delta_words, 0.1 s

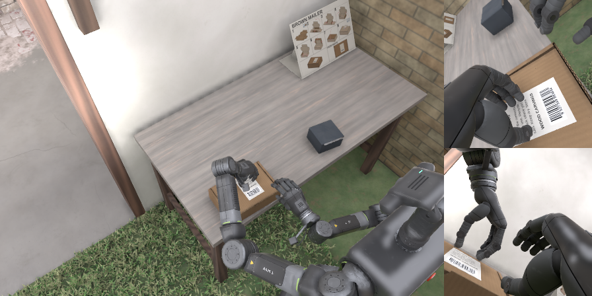R 175 1238 674, -52 47 72, -27 -88 38, 48, tips 15 15 124, 21 79 125, 4 79 126, -13 79 121, -28 81 109. L 65 1270 738, 0 100 1, -79 0 -61, 36, tips 13 -21 125, 21 -72 125, 3 -72 126, -12 -72 122, -28 -75 109. Base. Camera 2153, -3 81 58, 100 3 0

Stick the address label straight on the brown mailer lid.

R right 36 up 9 away 6 tipaway 0 open 2t500499500i500501500m500501500r500501500l500500500 L right 9 down 9 near 13 tipaway 0 open 1t501500500i500501500m501500500l500500500 B500500500
